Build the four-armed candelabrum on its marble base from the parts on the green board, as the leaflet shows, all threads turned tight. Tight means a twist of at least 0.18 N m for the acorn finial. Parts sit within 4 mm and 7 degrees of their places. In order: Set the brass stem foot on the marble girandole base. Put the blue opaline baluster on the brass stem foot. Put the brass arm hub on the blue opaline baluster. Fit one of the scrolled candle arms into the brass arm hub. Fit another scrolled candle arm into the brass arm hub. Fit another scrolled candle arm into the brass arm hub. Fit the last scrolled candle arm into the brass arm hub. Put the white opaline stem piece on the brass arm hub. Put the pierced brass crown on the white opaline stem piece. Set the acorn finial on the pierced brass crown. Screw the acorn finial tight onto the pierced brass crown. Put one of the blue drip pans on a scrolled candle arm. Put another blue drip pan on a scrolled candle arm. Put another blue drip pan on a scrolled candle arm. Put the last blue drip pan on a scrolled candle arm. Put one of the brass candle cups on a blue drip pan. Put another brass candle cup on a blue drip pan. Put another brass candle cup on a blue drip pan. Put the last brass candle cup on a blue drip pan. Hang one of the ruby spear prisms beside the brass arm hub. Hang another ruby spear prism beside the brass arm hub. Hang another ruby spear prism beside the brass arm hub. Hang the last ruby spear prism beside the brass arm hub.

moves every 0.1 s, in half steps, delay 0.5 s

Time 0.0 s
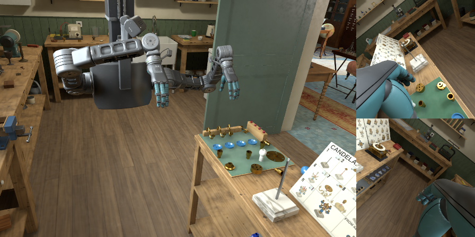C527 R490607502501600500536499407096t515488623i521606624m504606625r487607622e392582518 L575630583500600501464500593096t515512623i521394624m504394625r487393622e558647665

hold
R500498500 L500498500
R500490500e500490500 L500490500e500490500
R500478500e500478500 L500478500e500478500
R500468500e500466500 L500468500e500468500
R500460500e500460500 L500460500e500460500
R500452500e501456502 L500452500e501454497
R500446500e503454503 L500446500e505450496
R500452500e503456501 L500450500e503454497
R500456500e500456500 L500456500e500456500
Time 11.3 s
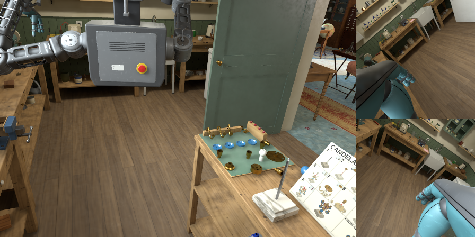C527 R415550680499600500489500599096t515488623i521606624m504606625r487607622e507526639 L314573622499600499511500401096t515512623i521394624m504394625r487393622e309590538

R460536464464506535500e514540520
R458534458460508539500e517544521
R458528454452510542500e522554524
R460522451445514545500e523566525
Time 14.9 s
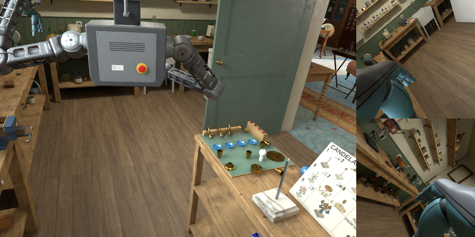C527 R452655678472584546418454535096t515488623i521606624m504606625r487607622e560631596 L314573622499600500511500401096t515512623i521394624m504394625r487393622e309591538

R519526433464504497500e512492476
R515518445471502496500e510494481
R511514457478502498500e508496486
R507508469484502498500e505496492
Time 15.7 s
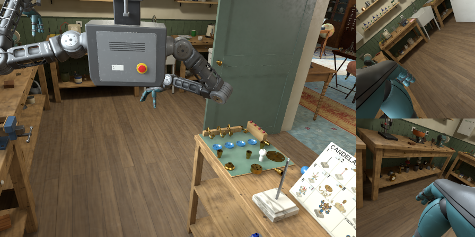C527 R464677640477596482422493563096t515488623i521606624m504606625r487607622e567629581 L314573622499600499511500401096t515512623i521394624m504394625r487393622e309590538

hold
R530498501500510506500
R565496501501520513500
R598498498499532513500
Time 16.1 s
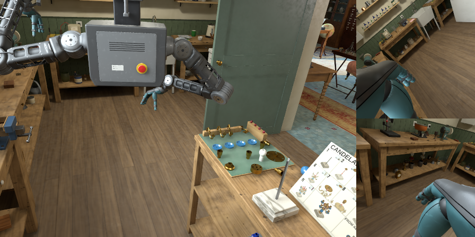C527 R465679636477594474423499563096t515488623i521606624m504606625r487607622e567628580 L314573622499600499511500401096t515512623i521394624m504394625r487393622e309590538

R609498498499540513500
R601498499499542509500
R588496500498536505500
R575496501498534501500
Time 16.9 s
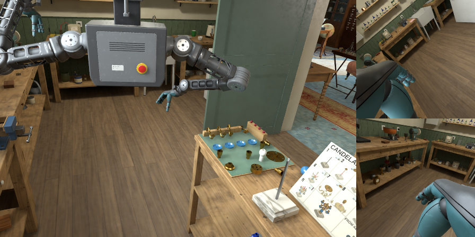C527 R489678636461591484447492584096t515488623i521606624m504606625r487607622e583605570 L314573622500600500511500401096t515512623i521394624m504394625r487393622e309591538

R548500501496522489500e456536431
R520500503e477522468
Re492508490
hold
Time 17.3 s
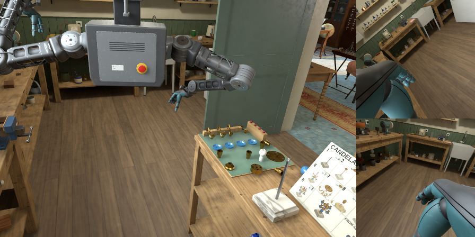C527 R507676637460592493472495596096t515488623i521606624m504606625r487607622e584598554 L314573622499600500512500401096t515512623i521394624m504394625r487393622e309590538

hold
B498499497
B493498487
B484496473
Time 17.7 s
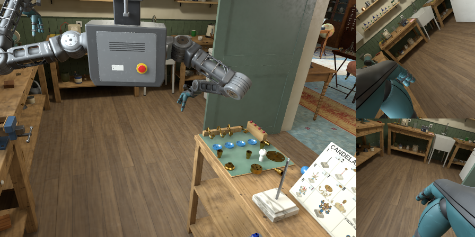C527 R516676637465594496484499599096t515488623i521606624m504606625r487607622e576603538 L314573622499600500512500401096t515512623i521394624m504394625r487393622e309591538

B476494458
B468492446
R501500497 B463489436
B459485429
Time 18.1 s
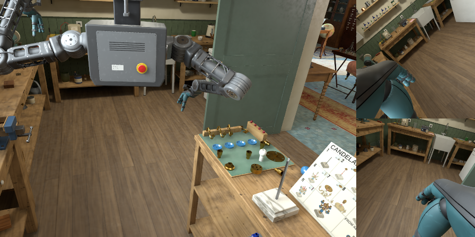C527 R517676636465594496485498599096t515488623i521606624m504606625r487607622e576603538 L314573622499600500511500401096t515512623i521394624m504394625r487393622e309590538

B457482424
B457480422
B459478424
B463477429
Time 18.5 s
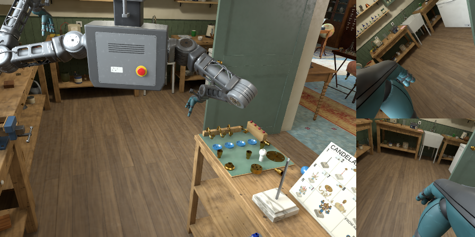C527 R530676617465594501498499600096t515488623i521606624m504606625r487607622e576603515 L327573629499600500498500400096t515512623i521394624m504394625r487393622e311590545

B469478436
B475480446
B481484458
B488489472
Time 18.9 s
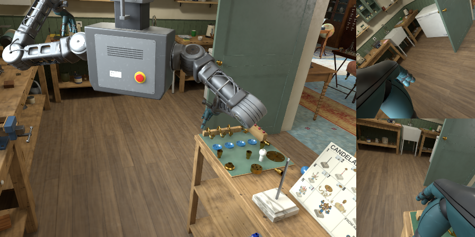C527 R551676579466594508520499598096t515488623i521606624m504606625r487607622e573603472 L355573636499600499476499403096t515512623i521394624m504394625r487393622e320590557

B495495486
hold
hold
hold
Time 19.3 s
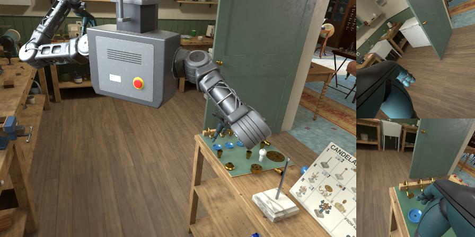C527 R564676548468594514536498593096t515488623i521606624m504606625r487607622e566603436 L381573638499600500460499408096t515512623i521394624m504394625r487393622e333590567

hold
hold
hold
Ri499500500m500496500
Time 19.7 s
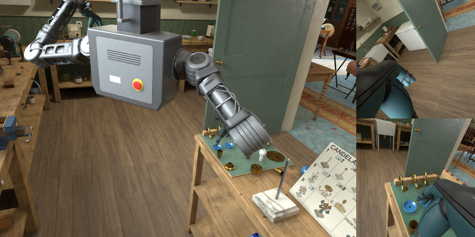C527 R566676542469594515540498592096t515488623i521606624m504606625r487607622e563603426 L387573638499600500456500410096t515512623i521394624m504394625r487393622e338590570

Ri498500500m500476497r500484501
Ri496500500m501450480r500456492
Ri495500500m502446456r502438465
Rm502467457r503454448
Rm501489475
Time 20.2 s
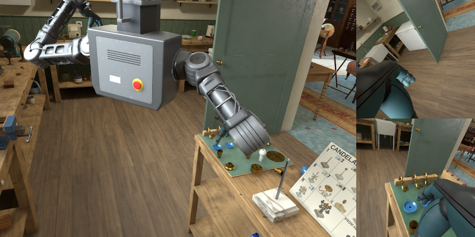C527 R566676542469594515540499592096t515488623i521606624m504606625r487607622e563603427 L387573638499600500456500410096t515512623i521394624m504394625r487393622e338590570

Rm500498493r501497481
Rm500499495r500500492
Rt500503501i500497501
R514510497490494495500t500512501i500488501e506512509
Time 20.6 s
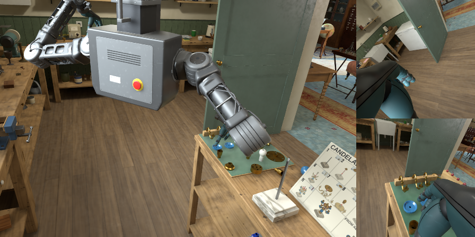C527 R566676542469594515540499592074t515488623i516605624m505548593r489548600e563603426 L387573638499600500456500410096t515512623i521394624m504394625r487393622e338590569

R531522492479486489500t500511501i500488501e524514523
R553538488469470491500t500512500i500489499e562504544
R571552483465454499500t500511500i500490500e602480568
R576552481475446508500t500512500i500489500
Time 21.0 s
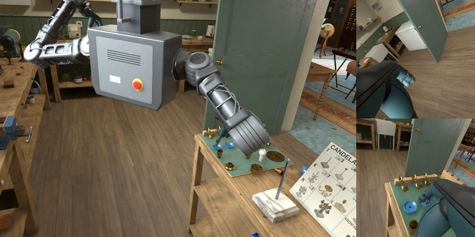C527 R566676542469594515540499592071t515488623i515604624m506544576r490540567e563603426 L387573638499600500456500410096t515512623i521394624m504394625r487393622e338590569

R574546480491446514500t500513500i500488500
R566544476506448521500t500511500i500490500e539508551
R560540479518450525500t500509500i500495500
R547532484524456523500t500502500i500495500
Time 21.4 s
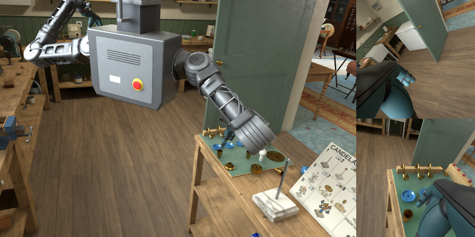C527 R573682539472596495526512596049t515502624i515588625m506544574r490540566e569605431 L387573638499600500456499410096t515512623i521394624m504394625r487393622e338590570

R534522489524468517500t501514497i502482496m500500498r500501498
R521514494517480511500t500502499i500496499m500499500r500501500
R509508496508490505500t500499500i499505500m500500501r500500501
hold
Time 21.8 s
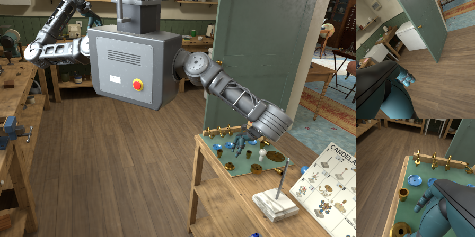C527 R588692534467592479486517598028t515517624i515575626m506544574r490540566e585600445 L387573638499600500456500410096t515512623i521394624m504394625r487393622e338590570

Ri499505501
hold
R489506500
R470516499
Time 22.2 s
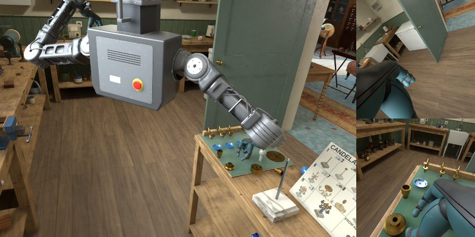C527 R594696532460591485465500594015t516525623i516565624m506543574r490541565e583612450 L387573638499600500456500410096t515512623i521394624m504394625r487393622e338590570

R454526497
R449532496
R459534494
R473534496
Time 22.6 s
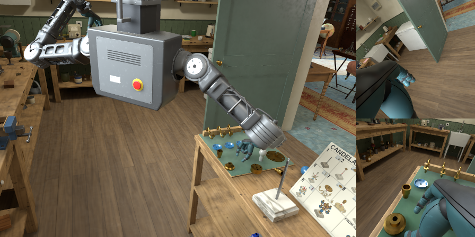C527 R594696532460591485465500594023t515521624i515573625m506544575r490540566e583613451 L387573638499600500456500410096t515512623i521394624m504394625r487393622e338590569

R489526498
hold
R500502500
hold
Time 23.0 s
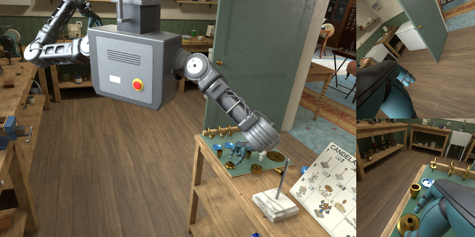C527 R585702531460591485465500594023t515520624i515573625m506544575r490540566e580614449 L387573638499600500456500410096t515512623i521394624m504394625r487393622e338590569

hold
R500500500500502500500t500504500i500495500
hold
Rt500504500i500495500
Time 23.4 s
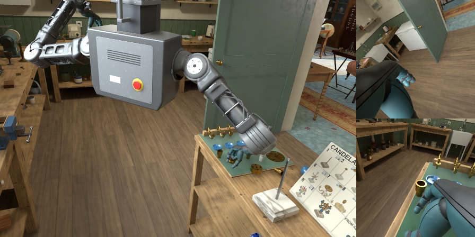C527 R583706531460591485465500594023t515520624i515573625m506544575r490540566e578617449 L387573638499600500456500410096t515512623i521394624m504394625r487393622e338590569

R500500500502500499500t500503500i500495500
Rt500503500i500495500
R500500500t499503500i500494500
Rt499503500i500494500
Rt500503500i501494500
